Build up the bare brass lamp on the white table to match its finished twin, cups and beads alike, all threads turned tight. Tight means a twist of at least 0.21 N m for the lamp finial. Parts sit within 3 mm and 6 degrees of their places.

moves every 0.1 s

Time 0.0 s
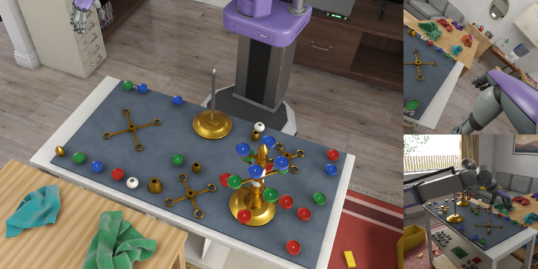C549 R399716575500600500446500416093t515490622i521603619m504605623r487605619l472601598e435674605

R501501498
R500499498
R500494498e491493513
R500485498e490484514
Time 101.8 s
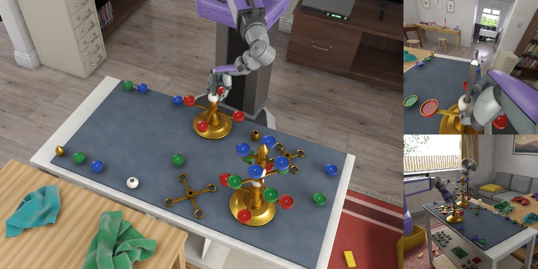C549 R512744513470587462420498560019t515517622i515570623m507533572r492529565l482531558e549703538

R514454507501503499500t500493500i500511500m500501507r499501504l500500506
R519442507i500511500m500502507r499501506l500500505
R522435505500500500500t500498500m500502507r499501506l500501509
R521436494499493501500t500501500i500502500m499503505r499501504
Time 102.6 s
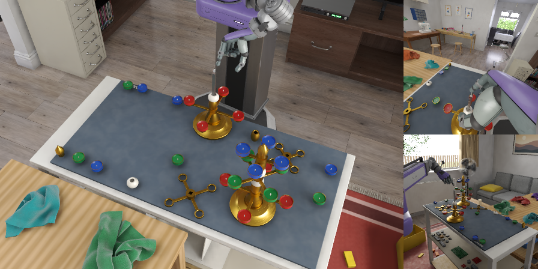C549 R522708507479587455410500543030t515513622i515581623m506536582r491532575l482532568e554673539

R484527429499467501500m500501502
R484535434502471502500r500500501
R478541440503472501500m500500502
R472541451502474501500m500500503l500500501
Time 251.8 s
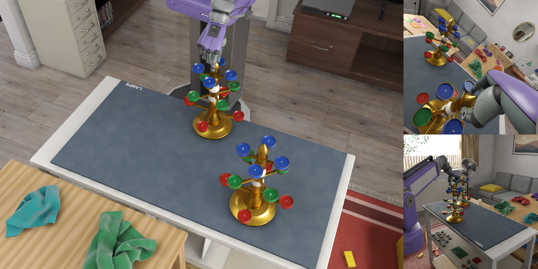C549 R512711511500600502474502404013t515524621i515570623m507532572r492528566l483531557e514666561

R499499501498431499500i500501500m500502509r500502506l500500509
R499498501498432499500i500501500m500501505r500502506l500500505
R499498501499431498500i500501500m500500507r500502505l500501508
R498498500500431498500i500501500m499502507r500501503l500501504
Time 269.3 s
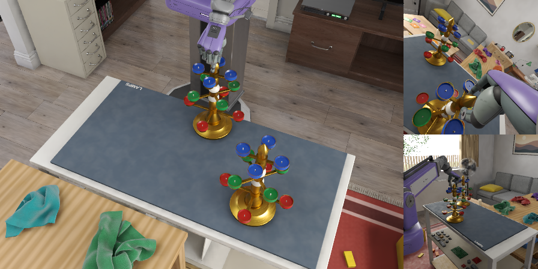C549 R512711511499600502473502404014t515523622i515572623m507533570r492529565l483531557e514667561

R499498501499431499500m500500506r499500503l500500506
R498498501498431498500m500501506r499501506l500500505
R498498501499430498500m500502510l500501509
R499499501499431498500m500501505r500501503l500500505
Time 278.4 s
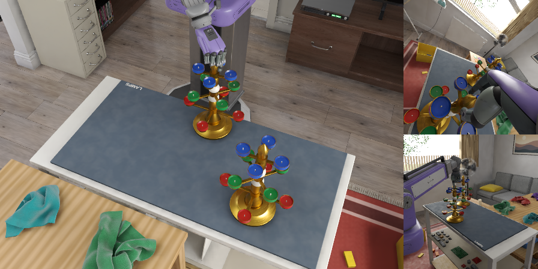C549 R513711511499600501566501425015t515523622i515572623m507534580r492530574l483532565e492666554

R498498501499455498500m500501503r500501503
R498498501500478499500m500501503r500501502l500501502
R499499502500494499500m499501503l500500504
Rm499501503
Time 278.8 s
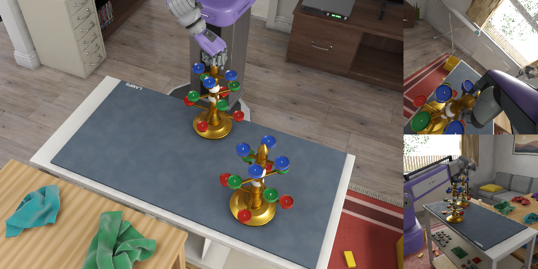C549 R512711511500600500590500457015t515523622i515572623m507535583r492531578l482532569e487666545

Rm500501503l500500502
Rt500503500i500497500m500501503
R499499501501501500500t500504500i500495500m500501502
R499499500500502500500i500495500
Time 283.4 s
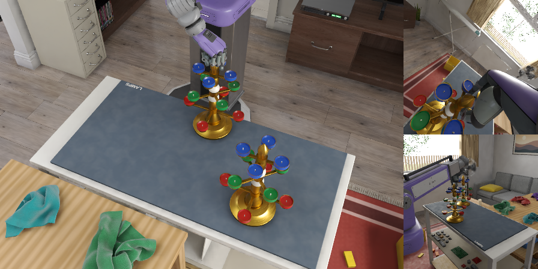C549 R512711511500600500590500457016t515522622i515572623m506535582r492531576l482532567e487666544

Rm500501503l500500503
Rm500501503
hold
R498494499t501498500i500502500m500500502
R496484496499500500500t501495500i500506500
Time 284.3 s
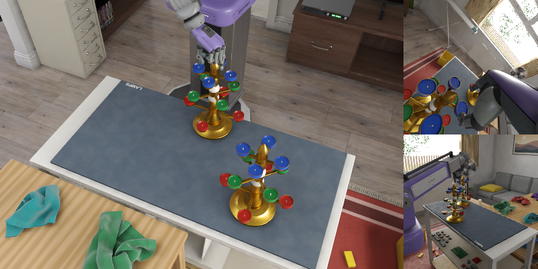C549 R509704502494599488589500454031t515513622i515582623m507536587r492531578l482532570e487660542

R492520484494501503500
R494519491t500499500
R497511497
hold
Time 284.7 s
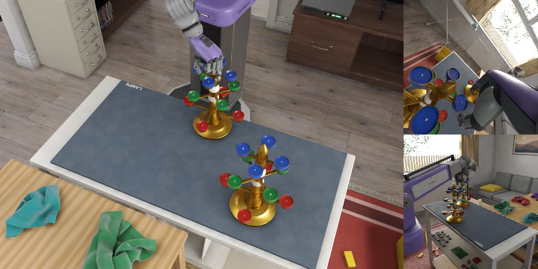C549 R507710498492599485589500454032t515512622i515582623m507536587r492531578l482532570e486665540

hold
hold
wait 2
R499506501t500502500i500499500
R499513501t500503500m500500499
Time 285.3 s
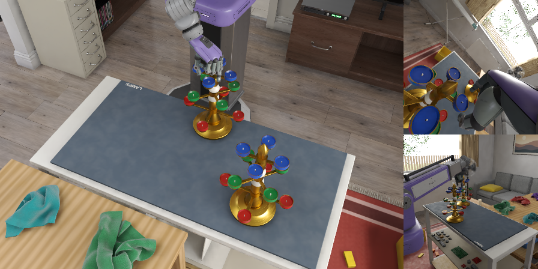C549 R507712498492599485589500454031t515513622i515582623m507536587r492531578l482532570e486666540

R499517501t500509499i500494500m500499497r500500498l501500499
R500516501t500501500i499500500m499500500r499500500l500500501
R500510501t500502500i500497500l501500500
Rt501507499i501492500m500499498r500499497l501500498
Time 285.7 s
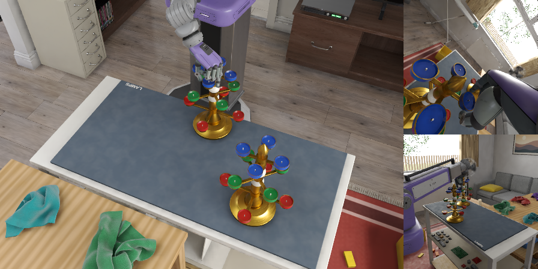C549 R507717498492599485589500454025t515517622i515579623m506536586r491531578l482532570e486671540

Rt500498500i500502500m500501500r501500500l501501501
R499499502t500504500i500496500m500500499r500500499l501500500
Rt499496501i499504500m500501502r500501501l500501502
Rt500496500i500503499
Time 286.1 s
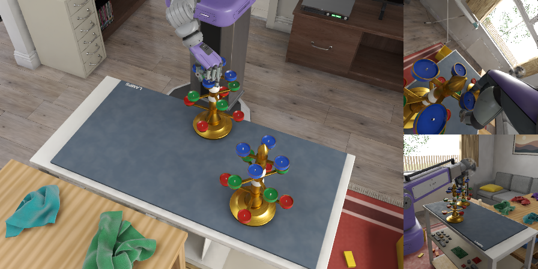C549 R507717498492599485589500454023t515518622i515577623m506536586r491531578l482532570e486671540

hold
Rt500504500i500495500
Rt500504500
Rt500503500
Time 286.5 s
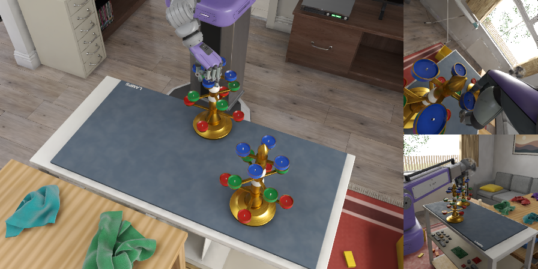C549 R507717498492599485589500454022t515519622i515575623m506536587r491532578l482533570e486671540

Rt500501500i500496500
Rt500501500
Rt500498500i500493500
Rt500504499i500488499m500499499r500499498l501500499
Rt501510498i502485498m500498496r500499496l501499496
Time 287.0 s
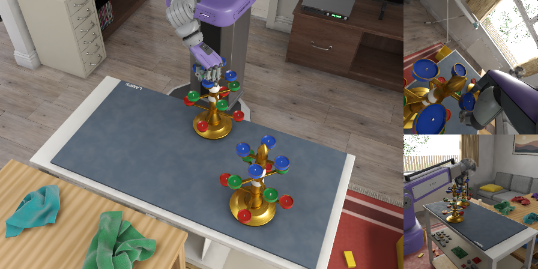C549 R507717498492599485589500454021t515518622i515572623m506536587r491532578l482533570e486671540

R499499501t501512498l502499496
Rt501509498i502489498m500498496r500499496l502499496
Rt501507499i501490499m501498496r500499496l502499496
Rt500506499m501498496r500499496l501499496
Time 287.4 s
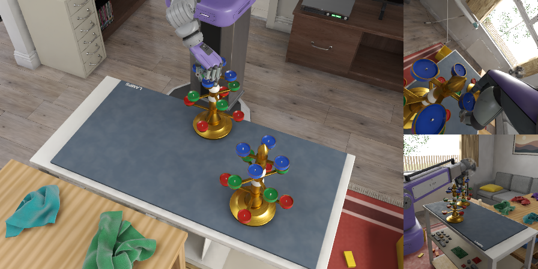C549 R507717498492599485589500454018t515519622i515570623m506534582r492530574l483531565e486671540

Rt500511498i501486498m500499496r500499496l501499496
R499499501500501500500t500507499i501490499m500499496r500499496l501499496
R498499502500502500500t500505499i501492499m500499496r500499496l500500497
R498499502500503500500t500504499i501494499m500500496r500499496l500501499
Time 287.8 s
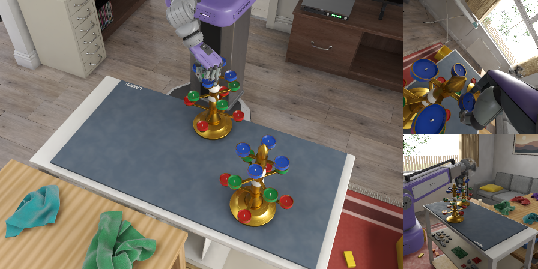C549 R507717498492599485588500453018t515518622i515570623m507532577r492529569l484530559e486671540

R497499502500503500500t500503499i500495499m500501498r500500497l500501501
R497499502500504500500m500501501r500501499l500501503
R497499502500504500500m500501503r500501501l500500504
R497499502500504501500t500505499i501493499
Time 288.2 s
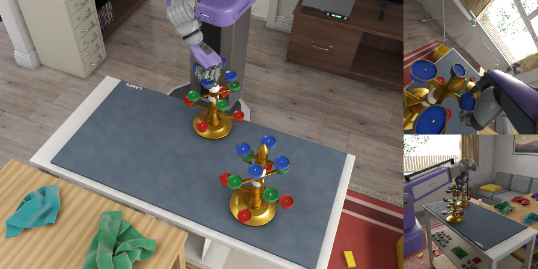C549 R507717498492599485586500450019t515518622i515571623m507533576r492529568l483531560e486671542

R497499502500504501500t500505499i501492499m500500501r500500499
R497499502500504500500i501490499m500500499l501500500
R497499502500503500500t501507499i502486498m500499497r500500496l501500499
Rt501509498i503482497m500499496r500499496l501500498
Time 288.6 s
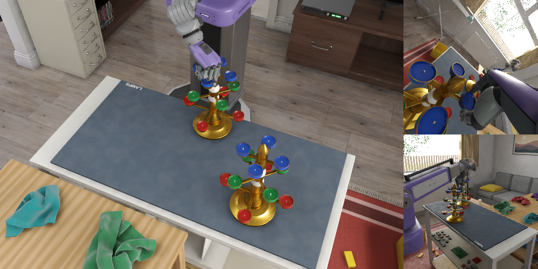C549 R506717499491599486584500445017t515520621i515572623m507533576r492530569l483530561e487671543

Rt500507499i502484498m500499496r500499496l501500498
Rt500506499i501485498m500500496r499500496l500500498
Rm500500497l500501498
Rt500504500i501488499r499500497
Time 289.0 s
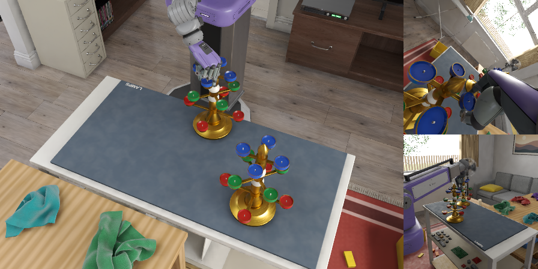C549 R506717498491599486583500445017t515520621i514571623m507533571r492529565l483531558e487671543

R497500502499501500500t500502500i501491499m500500501l501500501
R497500502500502500500t500501500i501492499m500500503r500500501l501500503
R497500502500502500500t500501500i501493500m500501505r500501503l501500505
Rt500499500m500501505r500501504l501500506
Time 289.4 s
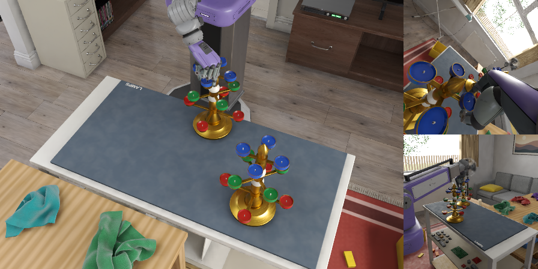C549 R506717499491599486583499444018t515519622i515572623m507533574r492529567l483531559e487671543

R497500502500501501500t500500499i501494500m499501505r500500504l500500505
Rm499501505r500500503l500501504
Rt501502500i501491499
Rt501505500i501487499m501500500r500500499l501500501
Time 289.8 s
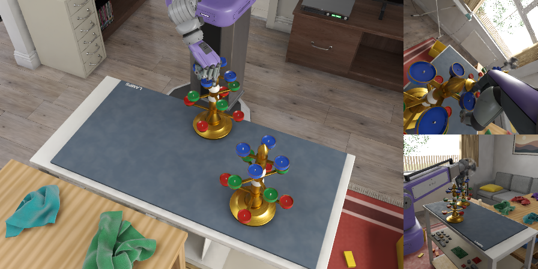C549 R506717499490599486582500443019t515519621i515573623m506534580r492530572l482531564e487671544

R499499501500500500500t501507499i502484498m500499496r500499496l501500498
Rl501500496
Rm500499496r500499496l501500496
Ri501486498m500499496r500499496l501500497
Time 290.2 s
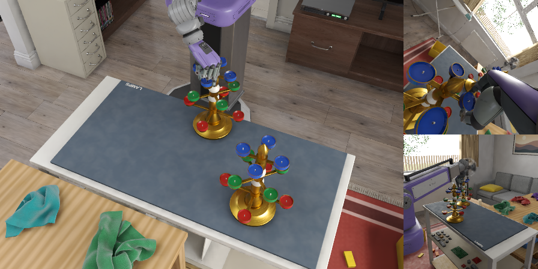C549 R506717499491599486582500443017t515520621i515572623m507533575r492528567l483531559e487671544

Ri501487498l500500498
R498500502t500503500i500494500m500500499r500500499l501500500
R497501502500499500500t500499500i501500500m500501502r500501502l500500502
Ri501500500
Ri501500500m500500502
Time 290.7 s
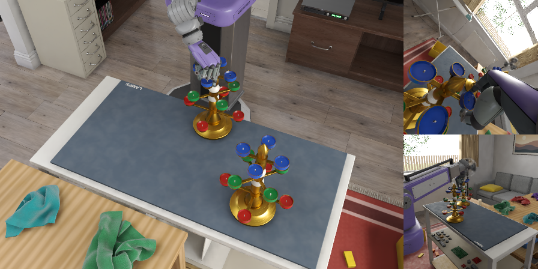C549 R506717499491599486583499444019t515520621i516575623m507533575r492529568l483531560e487671544

Rt500498500i500499500
R499499501t500497500i499500500
R499492501t500494500i500504499m500500502r500500502l500500502
R499482502501499500500t500491500i500509499m500501505r499500504
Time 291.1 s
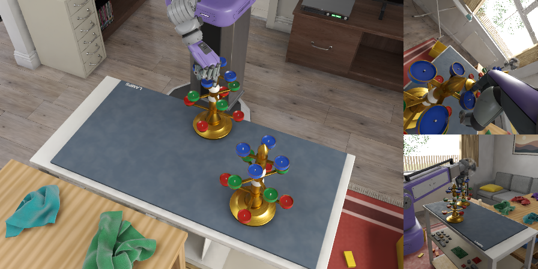C549 R506717499491599486583500444023t515517621i515577623m507533576r492529569l483531561e487671543

R499468503502498499500i500509499m500500506r499500505l500500502
R499456506504497497500t500497501i500504500m500501505r499500504l500500502
R503451513507496495500i500499500m499503506r500502505l500502507
R509453522509494494500t500502500r500502504
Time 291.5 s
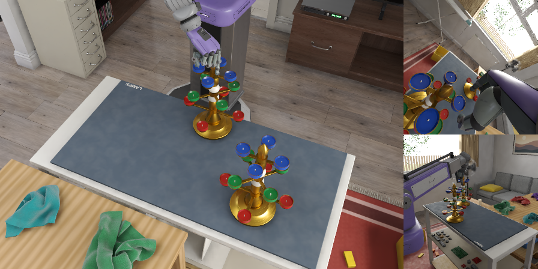C549 R506702501494599490585500447034t515510622i515584623m507534583r491529575l483531565e485659542

R514473526509494495500t500502500l500501506
R515495525507496496500l500500502
R512510519504498497500m500500501l500500502
R507511512502499498500
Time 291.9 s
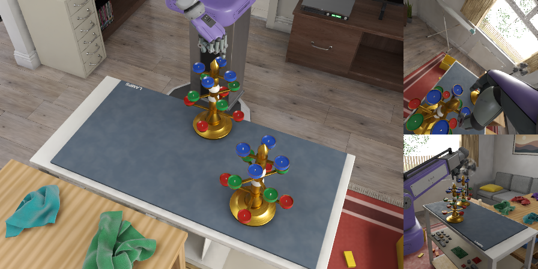C549 R511697510499600499587500451032t515512622i516583623m506536586r492531578l482532569e487655545

R503506506501499499500
hold
R500500501
hold
hold
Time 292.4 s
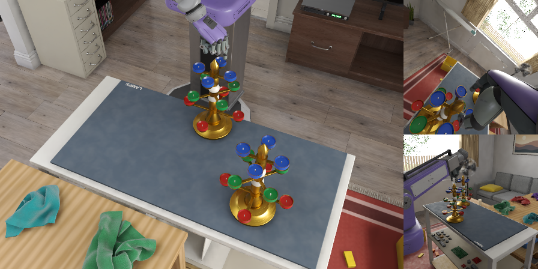C549 R512699511500600500588500452032t515512622i516583623m506536587r491531578l482532570e487657545

hold
R499510501t500502500i500497500
R499521501t500505500i500494500
R499530501t500508500
R499528501t500508500i499495500
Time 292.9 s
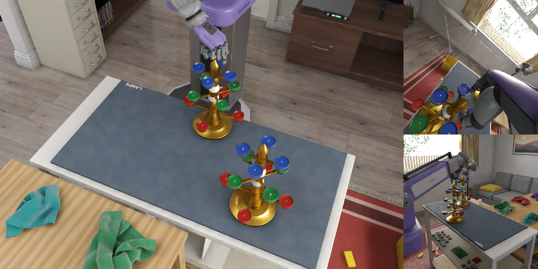C549 R512706511500600500588500452025t515517622i516578623m506536587r491531578l482532570e487662545

R499518502i499495500
Rt500495500i500498500
Rt500501499i501493500m500500498r500500498l500500499
R499499501t500497500i500498500m500501500r500500499l500500501
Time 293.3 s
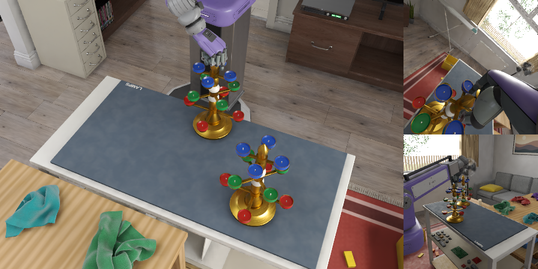C549 R512711511500600500588500452021t515518622i516574623m506536586r491531578l482532570e487666546

Rt500503500
Rt500503500m500500501
hold
hold
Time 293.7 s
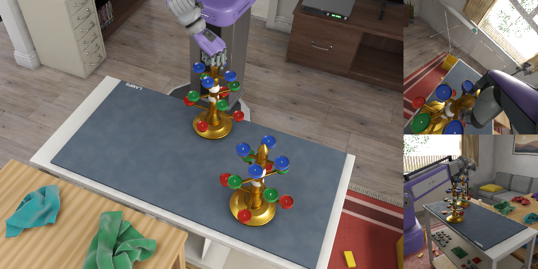C549 R512711511500600500588500452017t515522622i515572623m506536587r492531578l482532570e487666546

hold
Rt500503500i500496500
R500499501500501500500t500505500i500494500
R500499501500502500500i500494500
R500499501500502500500t499504500i500494499
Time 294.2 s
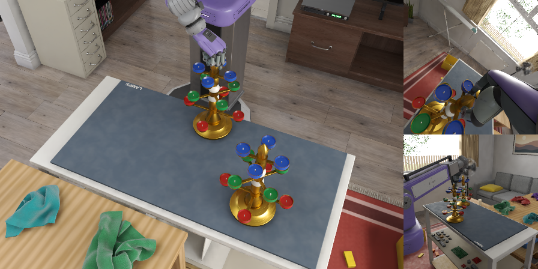C549 R512711511500600500587500451011t515526622i515568623m506536587r492531578l482532570e487666546

R499499501500502500500t500505499i501493499
R499499501500502500500t502519493i503480495m500499497r500499497l501500498
R499499501500502500500t504531486i506467488m501498496r500499496l502499496
R499499501500504500500t504534483i507463485m501498496r500499496
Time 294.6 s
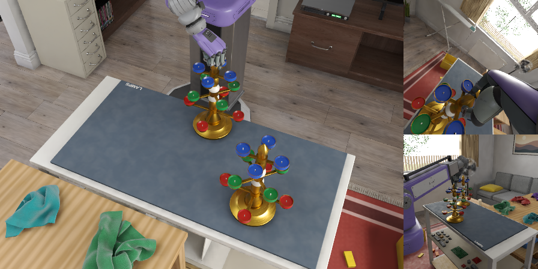C549 R512711511500600500586500449007t515528621i515566623m506535584r492531576l482531568e487666547

R499499501500512500500i507463485m500498496r500499496l502499496
R499499501500522500500t504533484m500498496r500499496l501499496
R499499501500529500500m500499496r500499496l501499496
R499499501499531500500t507534484m500499496r500499496l501500496
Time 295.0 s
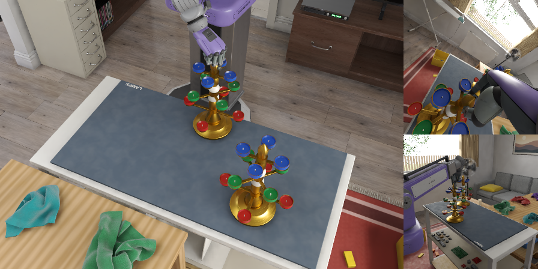C549 R512711511500600501575500434006t512528621i516565623m507533580r492530572l483530563e490666552

R498499501499531500500t510534484m500499496r500499496
R498499500499529500500m500499496r500499496l501500498
R498499500500524501500t513534483m500499496r500499496l500500498
R498499501500517501500
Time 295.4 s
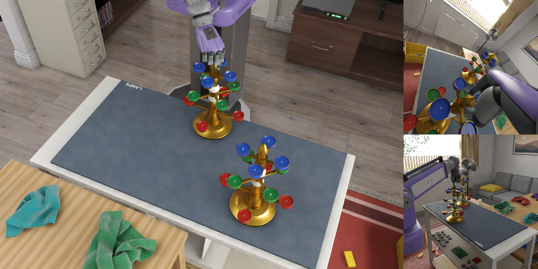C549 R512711511501600500543500410005t509528621i517564623m507532575r492528568l484530559e496667559

R499499501500498500500t514534483m500500497r500500496l500501499
hold
hold
Rt514535483m500501498r500501497l500501500
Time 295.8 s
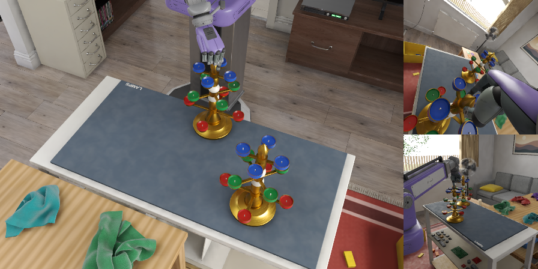C549 R512711511501600500544500410005t511528621i517565623m507532572r492528565l483531557e496667559

hold
R499499501500501500500
R499499501500507500500
R499499501500515500500
R499499501500520500500t515535482i506465485
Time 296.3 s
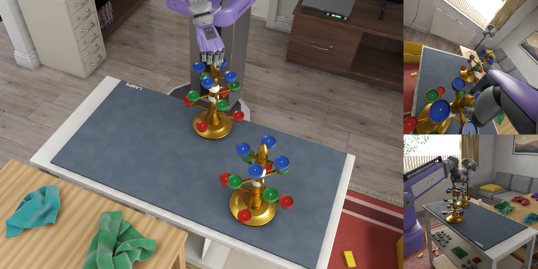C549 R512711511501600500540500409005t511528621i517564623m507533570r492529564l483531557e497667560

R499499501500521500500
R499499501499517500500
R499499501499512500500
R499499501500509500500t516535482i506466486
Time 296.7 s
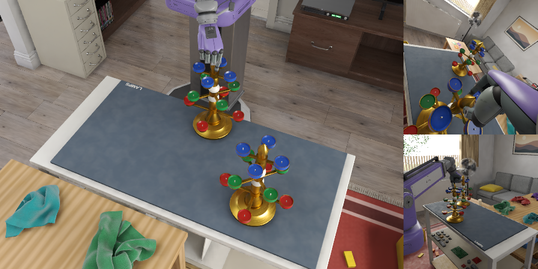C549 R512711511501600499517499401006t511528621i516564623m507533570r492529564l483531557e501667562

R498499501500508500500
R499499501500498500500
hold
Rt517536481
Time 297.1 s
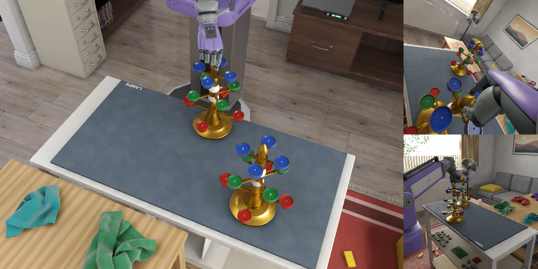C549 R512711511501600500516499401006t512528621i516564623m507533570r492529564l483531557e501667562

hold
hold
R500499501500492500500t510521492i502480494r500500499
R500499501499485500500t501502500i500498500r500500499
